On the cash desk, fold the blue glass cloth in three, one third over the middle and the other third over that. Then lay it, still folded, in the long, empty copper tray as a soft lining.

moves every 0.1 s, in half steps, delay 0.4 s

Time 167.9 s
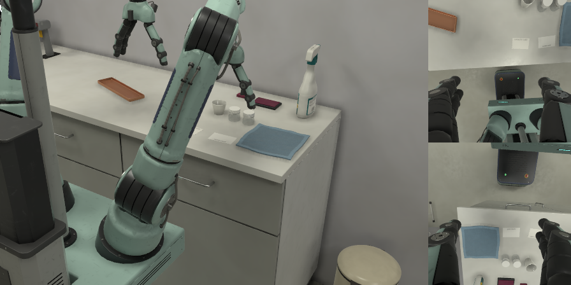C528 R512637587500600500415500552153t500408677i515590678m485590678e501567499 L444620634500600500585500448152t500592677i515409678m485409678e371567586

hold
R502500500500502500500
R504502500500504500500
R508506502500512500500t500501500i500499500m500499500
R514510504500520500500t500506502i500496501m500496501
R520514506500526500500t500501500i500499500m500499500
R522516506500530500500t500503500i500496500m500496500
R524516506500532500500t500502499
R524516506500534500500t500503499i500496499m500496499
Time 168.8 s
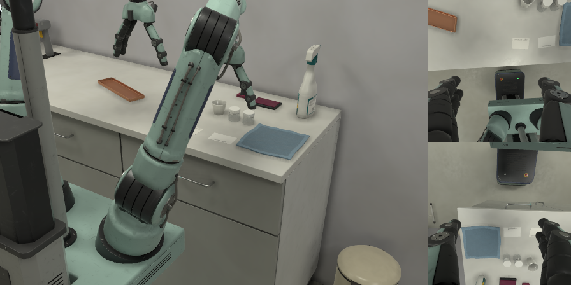C528 R513637588500600500417500555153t500408677i515590678m485590678e501567500 L444620634500600500585500448152t500592677i515409678m485409678e371567586

R526516506500534500500t500503499i500497499m500497499
R524516506500534500500t500504500i500496500m500496500
R524516506500534500500t500504500i500495500m500495500
R524516506500532500500t500504500i500495500m500495500
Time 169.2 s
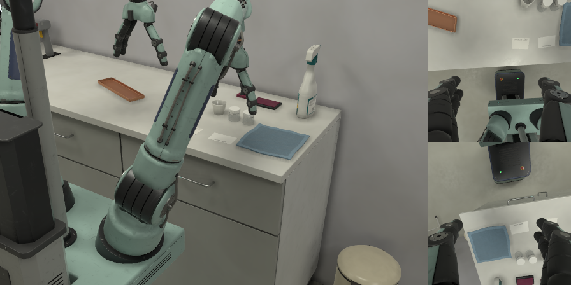C528 R517641589500600500430500572151t500413677i515585679m485585679e502568502 L444620634500600500585500448152t500592677i515409678m485409678e371567586

R524516506502532500500t500503500i500495500m500495500
R526516508502534500500t500503500i500496500m500496500
R526518506500534500500t500503500i500495500m500495500
R524518506500534500500t500503500
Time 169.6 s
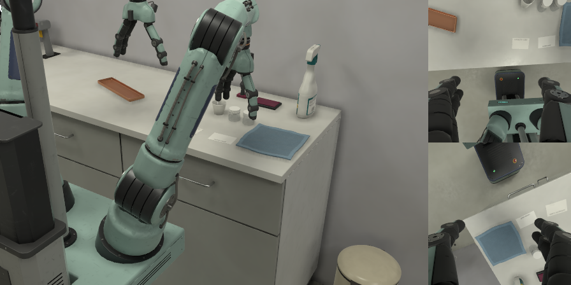C528 R523644590500600500451500587141t500417677i515581678m485581678e504569504 L444620634500600500585500448152t500592677i515409678m485409678e371567586

R524516506500534500500t500503500i500495500m500495500
R526516506500534500500t500504500
R526518506500534500500i500495500m500495500
R524518508500534500500t500504500
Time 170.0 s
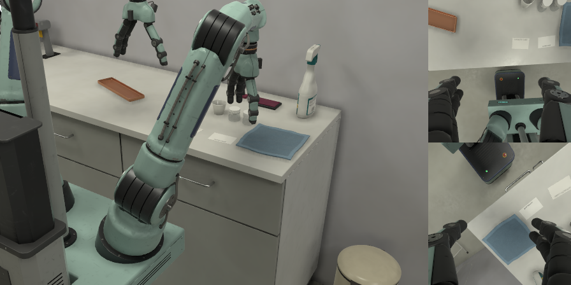C528 R528648592499600500473500596131t500421677i515575678m485575678e505570506 L444620634500600500585500448152t500592677i515409678m485409678e371567586

R524514506502532500500t500503500i500495500m500495500
R524514506502532500500t500504500i500496500m500496500
R524516506500534500500t500506500i500495500m500495500
R524518508500534500500t500504500i500496500m500496500
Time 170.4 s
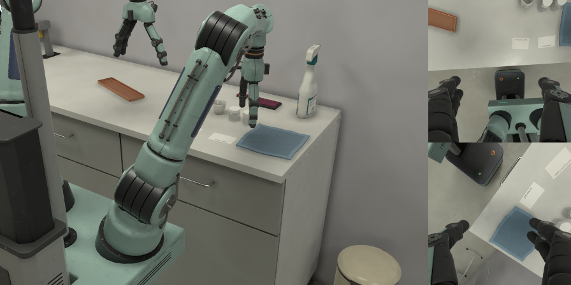C528 R533652593499600500499500600122t500426677i515570678m485570678e507572509 L444620634500600500585500448152t500592677i515409678m485409678e371567586

R524518508502534500500t500506500i500495500m500495500
R524516506502532500500t500503500i500496500m500496500
R524516504500534500500t500506500i500495500m500495500
R526516506500534500500t500503500i500496500m500496500
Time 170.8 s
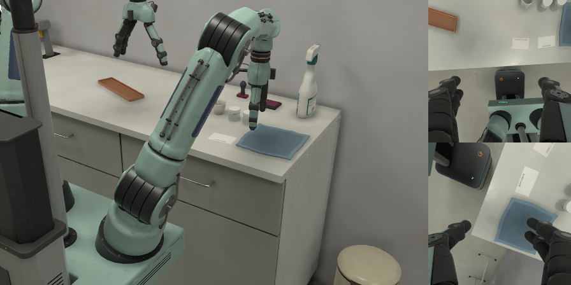C528 R538655595499600501523500597112t500430677i515565678m485565678e509573512 L444620634500600500585500448152t500592677i515409678m485409678e371567586

R526516508500534500500t500506500i500495500m500495500
R526516506500534500500t500503500i500496500m500496500
R524518506500534500500t500506500i500495500m500495500
R524516506502534500500t500503500i500495500m500495500
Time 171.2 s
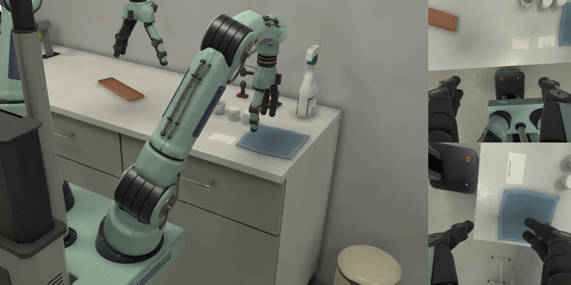C528 R543658596499600501547500588102t500436677i515560678m485560678e510575515 L444620634500600500585500448152t500592677i515409678m485409678e371567586

R524518506502534500500t500506500i500495500m500495500
R524518506500532500500t500503500i500495500m500495500
R524516506500532500500t500505500i500495500m500495500
R524516506502532500500t500504500i500496500m500496500
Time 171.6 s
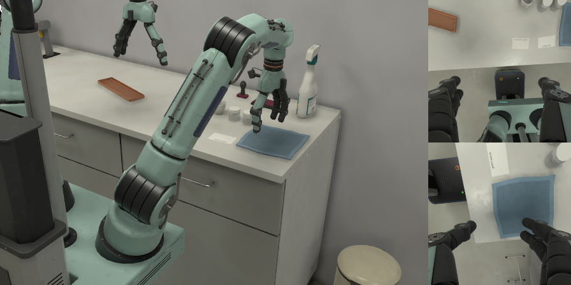C528 R549662598499600501567500574092t500441677i515555678m485555678e512577518 L444620634500600500585500448152t500592677i515409678m485409678e371567586

R524516506502534498500t500504500i500495500m500495500
R526516506500534498500t500505500i500496500m500496500
R524516508500534500500t500505500i500495500m500495500
R524516508500534500500t500505500i500496500m500496500
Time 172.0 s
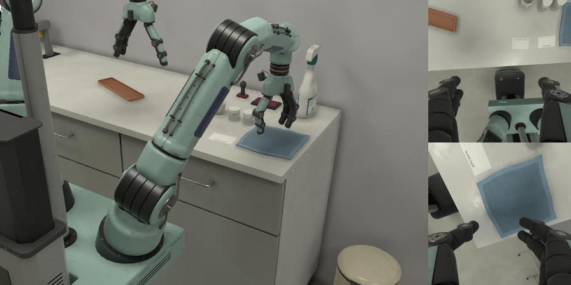C528 R554666599499600502583500555081t500446677i515549678m485549678e514579521 L444620634500600500585500448152t500592677i515409678m485409678e371567586

R526516506502534500500t500505500i500495500m500495500
R524516506502534500500t500505500i500495500m500495500
R524518506500534498500t500505500i500495500m500495500
R524516506500532498500t500505500i500495500m500495500
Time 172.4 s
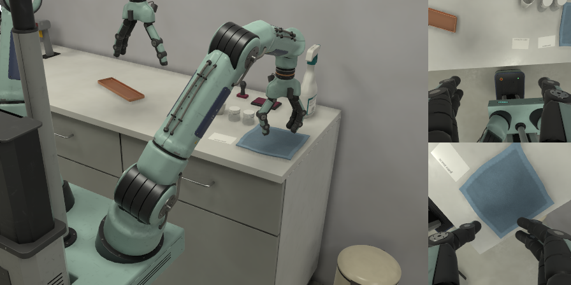C528 R559669601500600502594500533071t500451677i515544678m485544678e515581525 L444620634500600500585500448152t500592677i515409678m485409678e371567586

R524516508500532500500t500505500i500495500m500495500
R526516506502534500500t500505500i500496500m500496500
R524518506502534500500t500506500i500495500m500495500
R524516506500534498500t500506500i500496500m500496500
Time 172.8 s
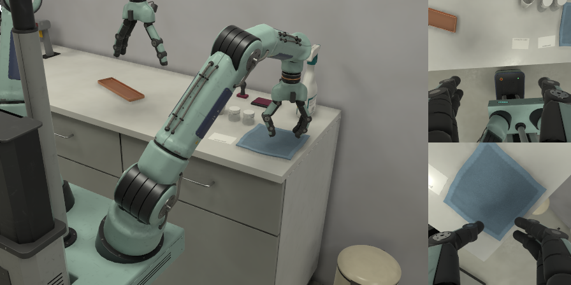C528 R565673602500600503600499508060t500457677i515539678m485539678e516584528 L444620634500600500585500448152t500592677i515409678m485409678e371567586

R524516506500534498500t500506500i500495500m500495500
R524518508500532500500t500504499i500497500m500497500
R524514506502530500500t500512497i500490498m500490498
R520514506502528500500t500502500i500499500m500499500
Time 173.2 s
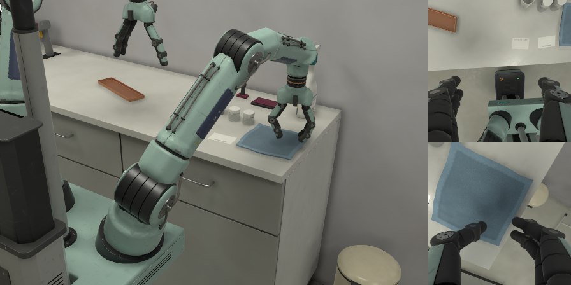C528 R570677604501600503599500483049t500463677i515534678m485534678e518587532 L444620634500600500585500448152t500592677i515409678m485409678e371567586

R514508504500522498500i500499500m500499500
R510506502500514498500t500503500i500497500m500497500
R504504502500506500500t500501500i500499500m500499500
R502502500t500504499i500498500m500498500
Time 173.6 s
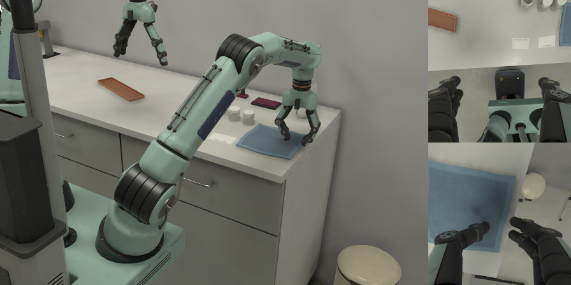C528 R575680605502600503592499460036t500470676i515529678m485529678e519591536 L444620634500600500585500448152t500592677i515409678m485409678e371567586

Rt500498501i500501501m500501501
hold
hold
R500500500
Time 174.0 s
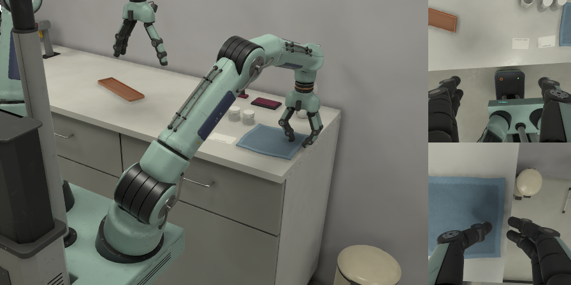C528 R577682606502600503587499450029t500474676i515525677m485525677e520592538 L444620634500600500585500448152t500592677i515409678m485409678e371567586

R502504500
R504508500
R504510500
R502510500
R500512500
R500512500
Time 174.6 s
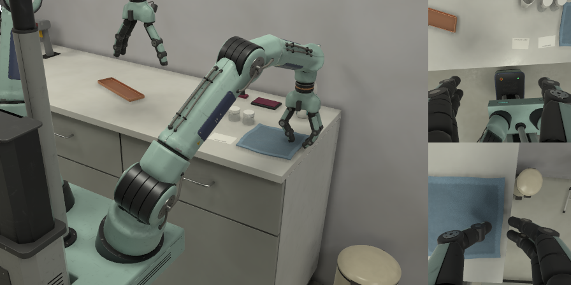C528 R577682606502600502587499450032t500472677i515526678m485526678e520593538 L444620634500600500585500448152t500592677i515409678m485409678e371567586

R500512500
R500512500
R500500500
hold
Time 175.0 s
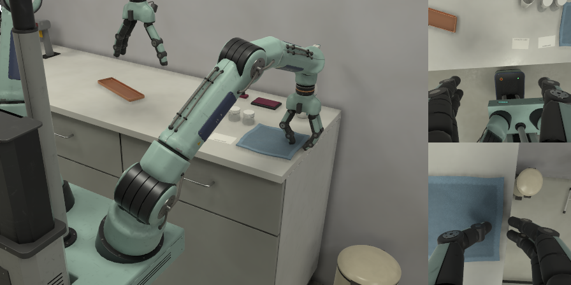C528 R578684606502600502587499450032t500472677i515526678m485526678e521594538 L444620634500600500585500448152t500592677i515409678m485409678e371567586

Rt500499500
hold
hold
hold
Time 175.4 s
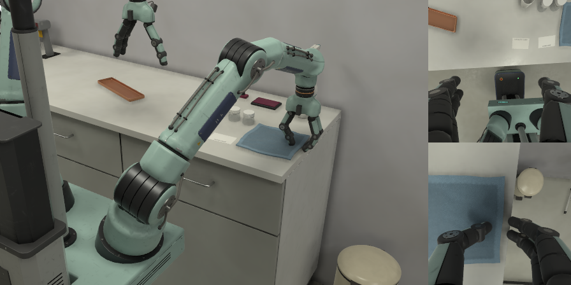C528 R578685606502600503587500450031t500473676i515526678m485526678e521594539 L444620634500600500585500448152t500592677i515409678m485409678e371567586

R502502500500498498500
hold
R508502498
R514504494
R522504488
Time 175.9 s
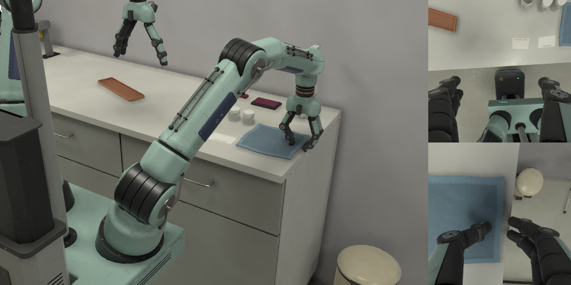C528 R578685606502600503587499450032t500472676i515526678m485526678e521594539 L444620634500600500585500448152t500592677i515409678m485409678e371567586

R526504484
R528504484504500504500
R526506484508500514500
R526512484516500528500
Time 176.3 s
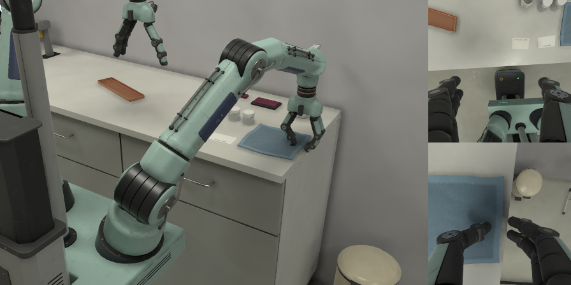C528 R580685606503600503587499451032t500472676i515526678m485526678e522594538 L444620634500600500585500448152t500592677i515409678m485409678e371567586

R524514486524500540500t500501501
R522516486528500548500
R518516490530500550500
R514516492530500548500t500502500
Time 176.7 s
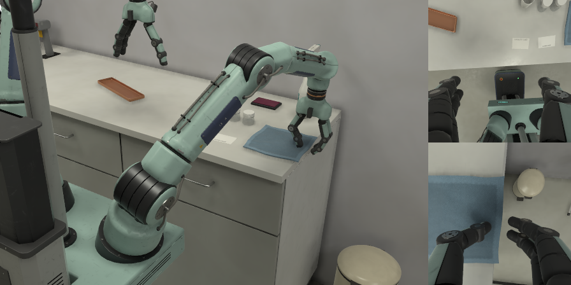C528 R585686603496600507587507451032t500472676i515526678m485526678e526597537 L444620634500600500585500448152t500592677i515409678m485409678e371567586

R512514492526500544500t500503500i500499500m500499500
R508508494520500532500t500503499
R504502498512502518500t500504499i500498500m500498500
R498496500506500508500
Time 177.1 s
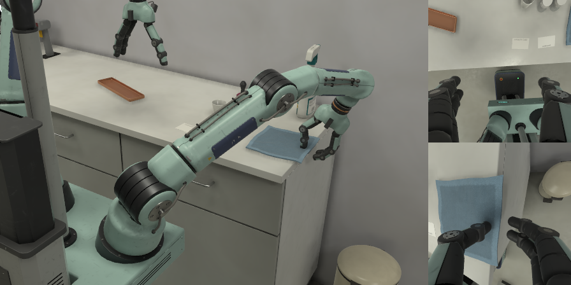C528 R588689601463590525578544456032t500472677i515526678m485526678e541612532 L444620634500600500585500448152t500592677i515409678m485409678e371567586

R496494502t500507498i500495499m500495499
R496494504t500503500i500497500m500497500
R496494504i500498499m500498499
R494494502t500506498i500494498m500494498
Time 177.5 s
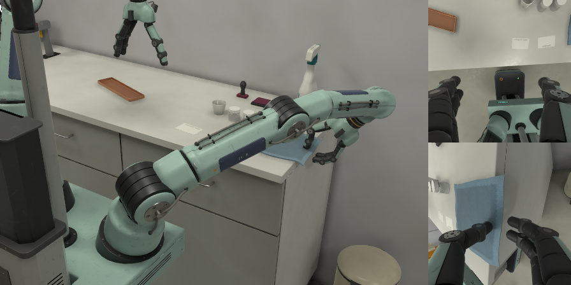C528 R589690600447578535568563462028t500475677i515525678m485525678e550629531 L444620634500600500585500448152t500592677i515409678m485409678e371567586

R494496502t500501500i500497500m500497500
R496496502t500504501i500497501m500497501
R496496502t500502501i500498501m500498501
R496494502t500504500i500496500m500496500
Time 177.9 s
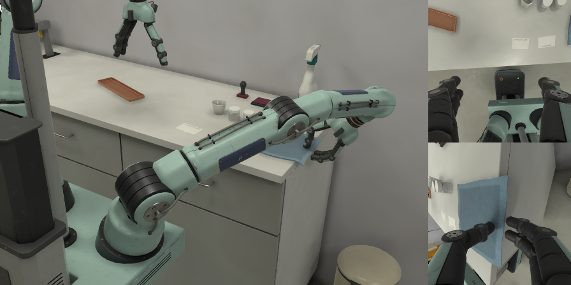C528 R588689601446577535567564463021t500479676i515522678m485522678e550630531 L444620634500600500585500448152t500592677i515409678m485409678e371567586

R496494502t500505500i500495500m500495500
R498496502t500505500i500495500m500495500
R498496502t500504500i500495500m500495500
Rt500505500i500495500m500495500
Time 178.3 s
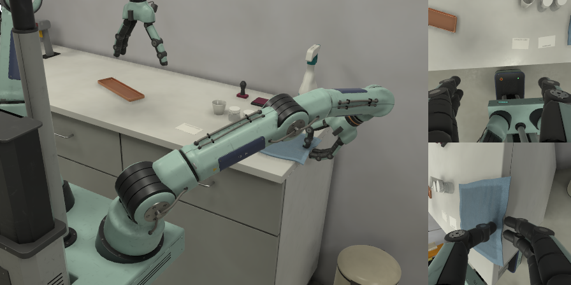C528 R587688601446577535567564463013t500483677i515518678m485518678e549628531 L444620634500600500585500448152t500592677i515409678m485409678e371567586

Rt500505500i500495500m500495500
Ri500495500m500495500
Rt500505500i500495500m500494500
Rt500506499i500494499m500494499
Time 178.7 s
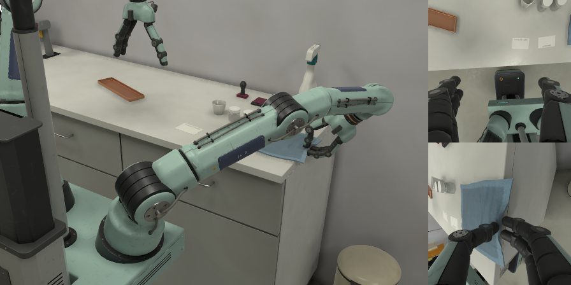C528 R587687602446577535567564463002t500488676i515512678m485512678e549627531 L444620634500600500585500448152t500592677i515409678m485409678e371567586

Rt500503499i500496499m500495499
Rt500512495i500490496m500490496
Rt500520490i500484493m500484493
R498496502494502490500t500525487i500481491m500480491
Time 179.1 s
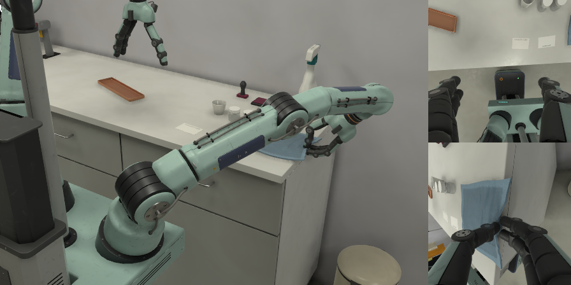C528 R587687602446577535567564463000t500490678i515509679m485510679e549627531 L444620634500600500585500448152t500592677i515409678m485409678e371567586

R494490504486502478500m500481491
R486482506476500462500m500481491
R484480508468500448500i500482491e430388509
R482476510465500442500e426396507
R480476512465500442500e430418509
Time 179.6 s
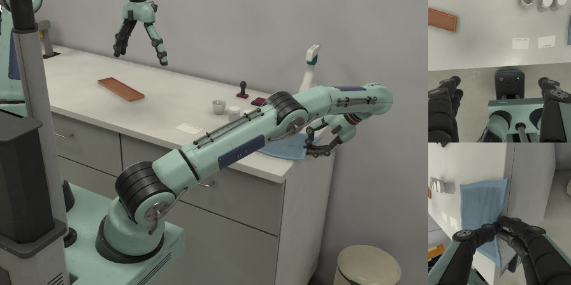C528 R587687602448579534569562461000t500492677i515507679m485508679e548625531 L444620634500600500585500448152t500592677i515409678m485409678e371567586

R480480514464500444500e428436523
R476482516466500446500e424448539
R470484518466500446500e418460551
R468484520464502446500e415476561
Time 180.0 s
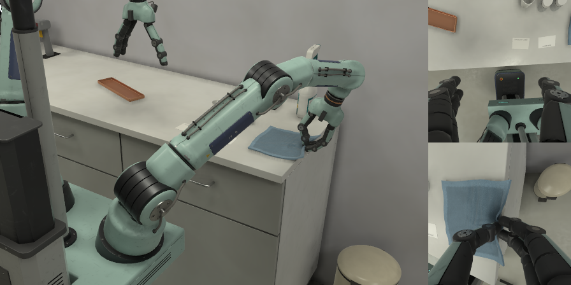C528 R585684603478596516583527452000t500493677i515507679m485507679e535604532 L444620634500600500586500448152t500592677i515409678m485409678e371567586

R462488524464502446500
R456490530464502448500
R452498530470502456500
R456510528478502470500
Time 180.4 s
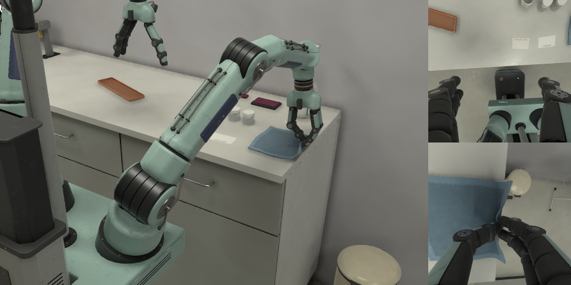C528 R581680605517598493585482451000t500493677i515507679m485507679e520592538 L444620634500600500585500448152t500592677i515409678m485409678e371567586

R464520520488500484500
R474522516494500494500
R482518510t500519489i500485492m500485492
R488510506t500511494i500490496m500491496
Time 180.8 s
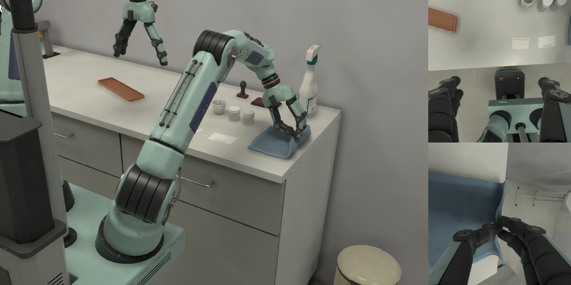C528 R573677610550582472571443459000t500493677i515507679m485507678e502592553 L444620634500600500585500448152t500592677i515409678m485409678e371567586

R490502504t500500498i500500499m500500499
R490494506t500497499i500502499m500502500
R486488508i500503499m500503500
R484482510502500504500t500498500i500503500m500502500
